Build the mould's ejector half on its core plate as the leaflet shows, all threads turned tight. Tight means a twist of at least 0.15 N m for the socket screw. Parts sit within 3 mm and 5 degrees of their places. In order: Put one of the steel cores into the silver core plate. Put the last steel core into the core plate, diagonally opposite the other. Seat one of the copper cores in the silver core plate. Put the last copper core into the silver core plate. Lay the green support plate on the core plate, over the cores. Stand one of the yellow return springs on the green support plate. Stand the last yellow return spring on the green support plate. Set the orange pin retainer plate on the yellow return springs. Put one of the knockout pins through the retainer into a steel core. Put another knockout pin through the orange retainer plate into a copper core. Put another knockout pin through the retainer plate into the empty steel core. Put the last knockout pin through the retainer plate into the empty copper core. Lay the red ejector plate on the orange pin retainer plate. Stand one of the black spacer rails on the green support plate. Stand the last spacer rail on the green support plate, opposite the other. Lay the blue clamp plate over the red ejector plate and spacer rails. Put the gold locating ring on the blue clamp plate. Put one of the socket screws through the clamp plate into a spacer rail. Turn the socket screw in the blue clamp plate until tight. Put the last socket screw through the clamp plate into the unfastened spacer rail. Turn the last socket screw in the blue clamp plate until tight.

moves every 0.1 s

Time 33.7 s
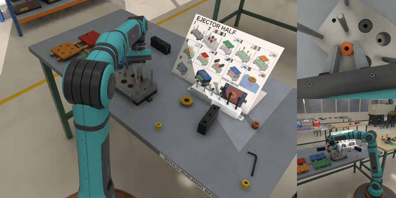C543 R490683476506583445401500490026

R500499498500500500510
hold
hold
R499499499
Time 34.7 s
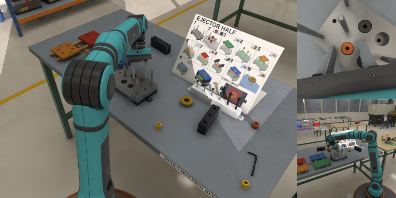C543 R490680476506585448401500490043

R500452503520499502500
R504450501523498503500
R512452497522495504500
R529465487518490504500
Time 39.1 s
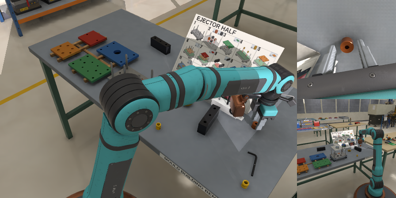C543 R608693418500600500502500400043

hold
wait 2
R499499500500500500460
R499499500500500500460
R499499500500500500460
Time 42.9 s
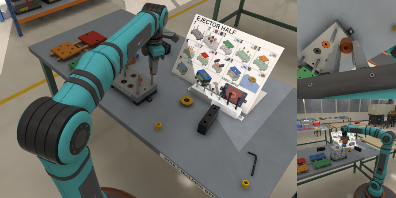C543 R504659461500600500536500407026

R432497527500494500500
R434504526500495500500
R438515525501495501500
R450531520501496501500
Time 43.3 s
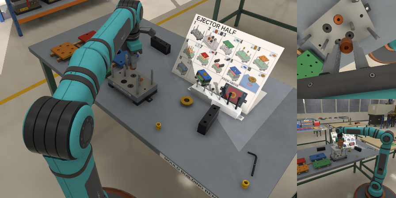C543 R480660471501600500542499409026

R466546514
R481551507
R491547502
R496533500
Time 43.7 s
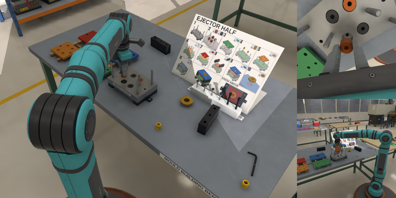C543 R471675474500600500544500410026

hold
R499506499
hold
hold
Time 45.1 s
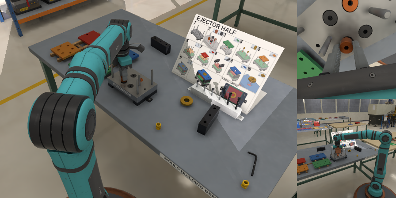C543 R471680474500600500544500410026

R500500497
R500500497
hold
hold
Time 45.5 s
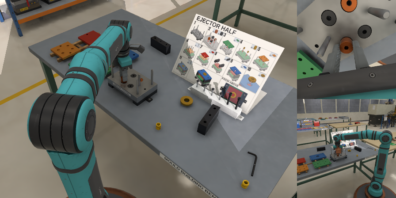C543 R471680474500600500544500410026

hold
R499499498
R499500498
R499503498
R500507498
R500509499
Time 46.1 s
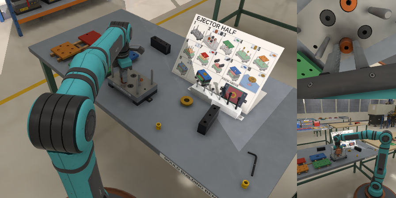C543 R471682474500600500544500410026

R500510499
hold
R499503498
hold
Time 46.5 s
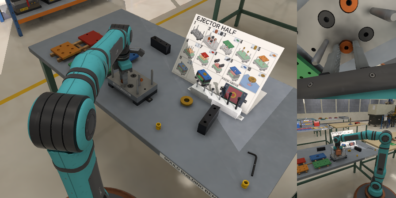C543 R471685474500600500544500410026

hold
R500499499
hold
R500499499500500500510
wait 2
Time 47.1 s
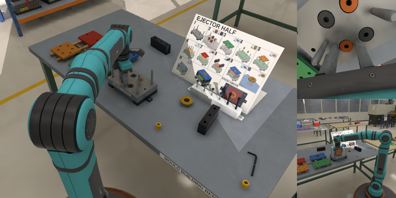C543 R471685474500600500544500410036

hold
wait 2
R500484499502501500540
R500469500504503499540
R500454501510507498538
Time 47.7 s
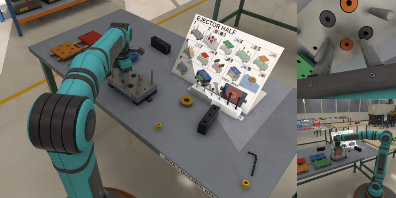C543 R471681474500600502543501410065

R500446502514511497500
R500442503518513497500
R501441503519514497500
R500442504520514497500
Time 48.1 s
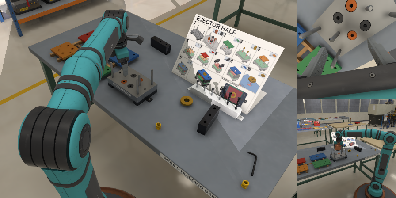C543 R472666475504599516532514406082

R499445504520515497500
R494453506520515497500
R489463507520515497500
R482477509520514497500
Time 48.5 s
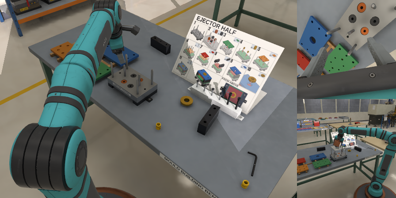C543 R470648477513592538515536408082

R475489510521514497500
R468502512520515497500
R462512514521515497500
R458521515520514497500
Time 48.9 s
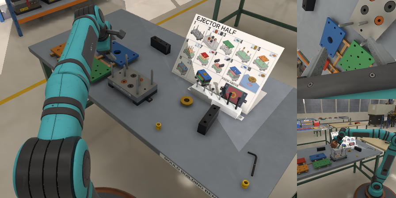C543 R461647481524580554502555417082

R455524515520514497500
R454525515520514497500
R454526515520514497500
R454526515521514497500
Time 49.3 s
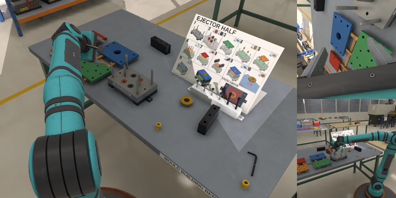C543 R447655486537566565492572432082

R455525514521514497500
R455525514521514497500
R455525514520514497500
R455525513520514497500
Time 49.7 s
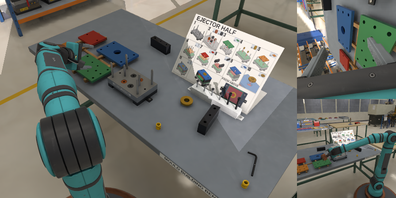C543 R433664491551549571485586452082

R455525512520514497500
R457529511520514497500
R461533510518513497500
R472534507513509498500
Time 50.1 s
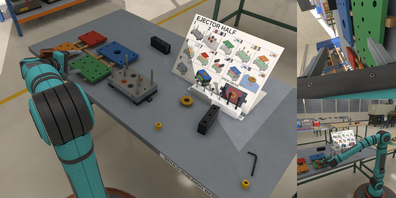C543 R420672495562533571482594471082

R484530503508505499500
R494520500
R498510499
hold
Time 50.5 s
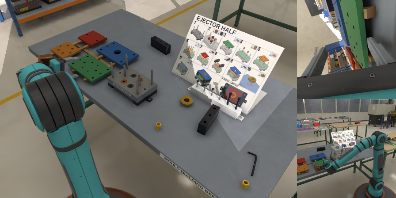C543 R415682497567526570482597482082

hold
hold
hold
R504502503
R508505508
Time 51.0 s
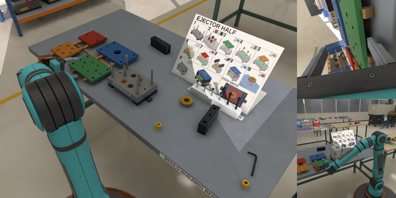C543 R415682497567526570482597481082

R511507511
R512505512
R512503511
R511501510
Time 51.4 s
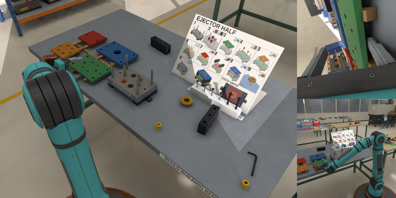C543 R418685501567526570482597481082

R507500506
R504499503
hold
hold
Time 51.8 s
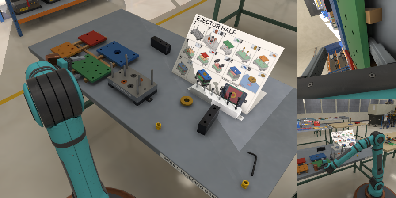C543 R420685503567526570482597481082

hold
R500499499500500500460
R500499499500500500460
R500499499500500500460
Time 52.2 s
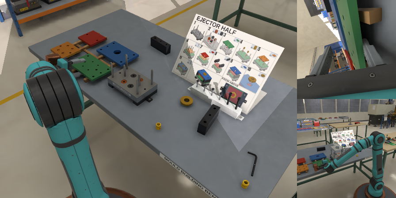C543 R420685503567526570482596481059

R500498499500500500460
R499497498500500500460
hold
hold
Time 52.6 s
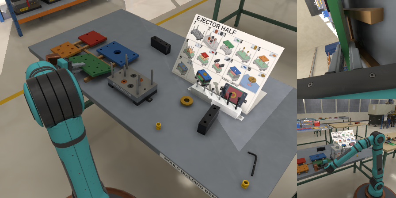C543 R421685503567525570482597482012

hold
hold
hold
R500485499500500500500
R500469499501500499500
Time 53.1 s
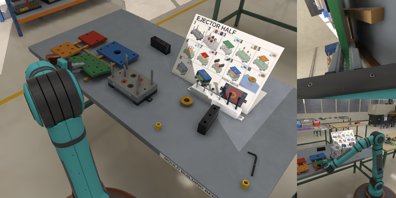C543 R420684503567527570482596481012

R500447499503500497500
R502434497506500495500
R509431492506500494500
R520436484507500494500
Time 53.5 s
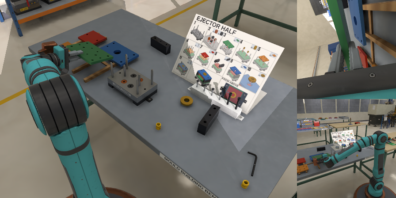C543 R422664502568521570485598484012

R536453475507500494500
R547470467507500494500
R555485462506500494500
R557492459505500494500
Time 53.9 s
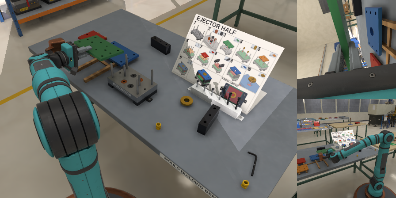C543 R435655494568514572490599490012

R558494458505501495500
R558495458505501495500
R558495459506501495500
R558496459506500495500
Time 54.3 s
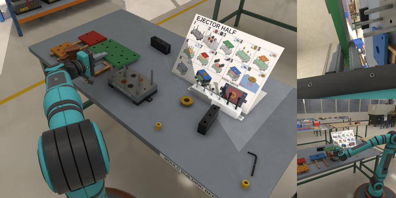C543 R457654479569507572495600495012

R555500460506500495500
R550506463505500495500
R536515473
R521520484
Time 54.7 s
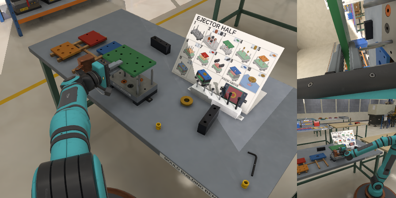C543 R472658469569501573499600499012

R508516493
hold
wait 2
R500497499
R500497499502500498500
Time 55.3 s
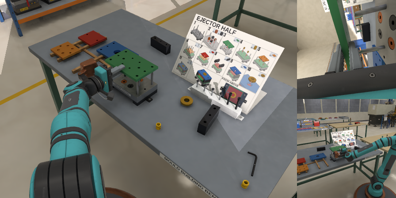C543 R473661468569502572499600499012

hold
R499497499503500497500
hold
hold
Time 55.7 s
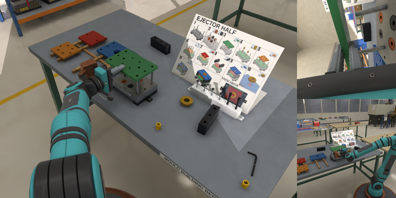C543 R473661468569500572500600500012

hold
hold
R500501499
R500507499502501498500
R500514499
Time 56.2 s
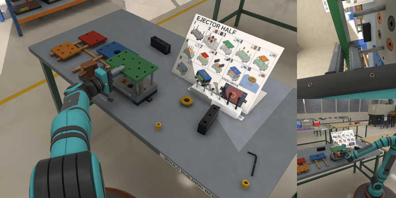C543 R473663468569499572501600501012

R499521499
R499526499
R499529499
R499528499
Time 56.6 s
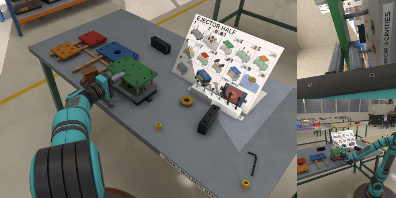C543 R473672468570499572501600501012

R500525499
R500516499
hold
hold
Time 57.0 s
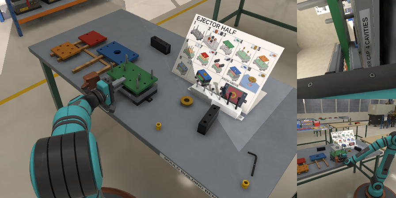C543 R473678468570499572501600501012

hold
hold
R499498499500500500510
hold
hold
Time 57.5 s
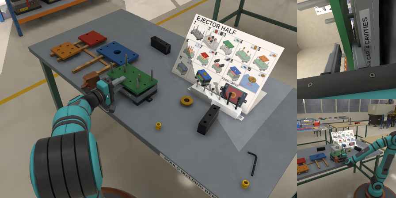C543 R473678468570500572500600500022

hold
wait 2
R495499494
R490499489
R486498484
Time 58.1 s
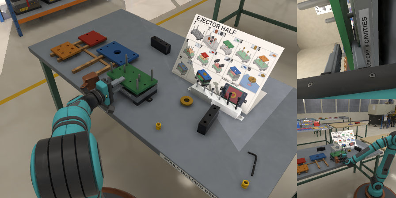C543 R472678467570499572501600500022

R486499484
R489499489
hold
hold
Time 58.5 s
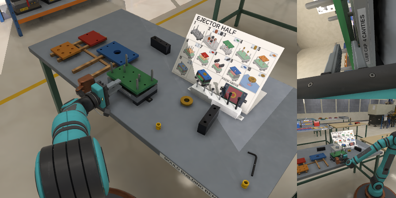C543 R468678463569499572501600500022

hold
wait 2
R500500500497500503518
R501501500494500507500
R503503501489500511500
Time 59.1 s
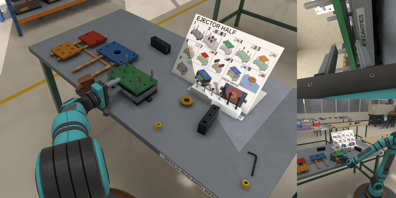C543 R469679463570503572498600498040

R503504501486500513500
R503505502485500514500
R502506502486499514500
R501508502489499512500
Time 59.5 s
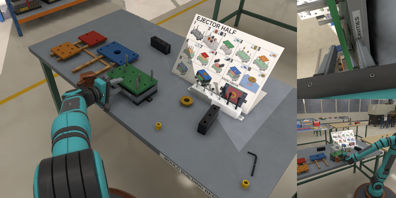C543 R470681464568524569483597482040

R500510501492499508500
R499513500
R499514499498500502500
R499513499
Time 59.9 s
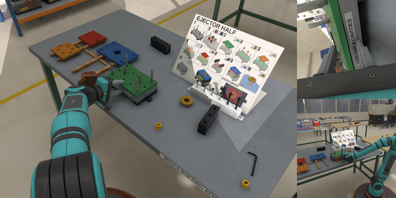C543 R470685464565534568477594475040

hold
hold
hold
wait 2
R496492495496499503500
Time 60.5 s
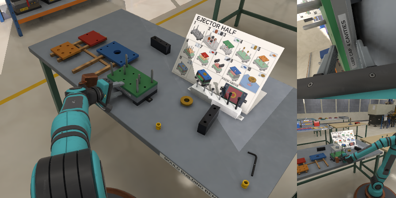C543 R470686464565534568476594475040

R494486488492498506500
R496486474487497509500
R501493461484497512500
R506499451482496514500
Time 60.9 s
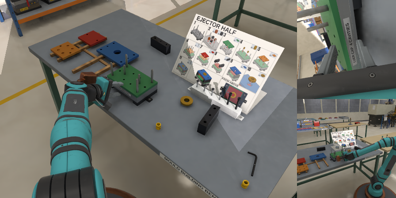C543 R469683459561545565471589466040

R509503447481496515500
R510504446481495515500
R512505448481495514500
R515505452481495514500
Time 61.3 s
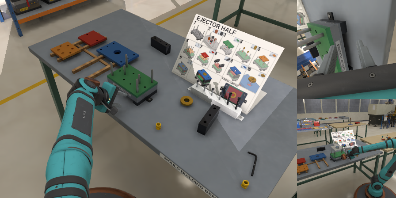C543 R473685440548569554459572445040

R519505456481496514500
R523505462481496514500
R525504468482496514500
R528503474483496513500
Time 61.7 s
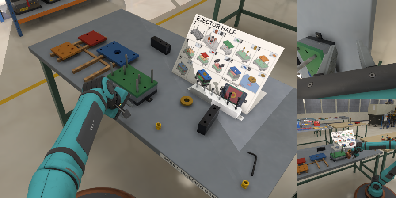C543 R479686428535584542453555431040

R531503479483496513500
R535503482483496512500
R540503485482496512500
R544503486482496513500
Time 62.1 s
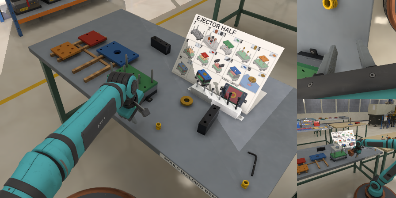C543 R489687421520594527450533420040

R547503487481496513500
R545503487482497512500
R538502489484497510500
R528501491488498507500
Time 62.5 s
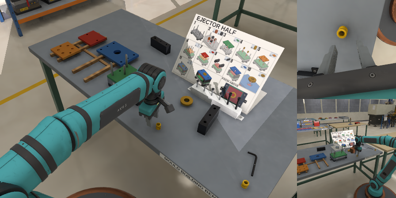C543 R505688416503600507451508413040

R517500495
hold
R502500498498500500500
hold
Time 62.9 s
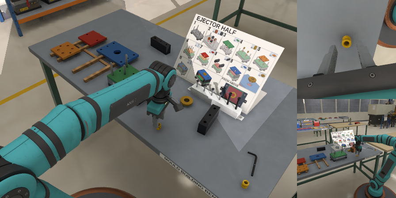C543 R510688415500600501452501412040

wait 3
R499499500
hold
R499499500
hold
R499499500
hold
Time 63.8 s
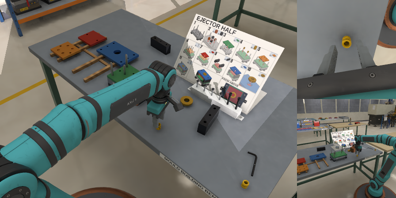C543 R510689415500600500452500412040

hold
R499506500
R499513500
R499517499
R499517499
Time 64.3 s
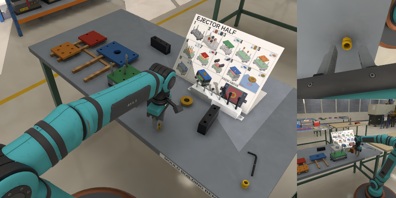C543 R510692416500600500452500413040

R499511499
hold
hold
hold
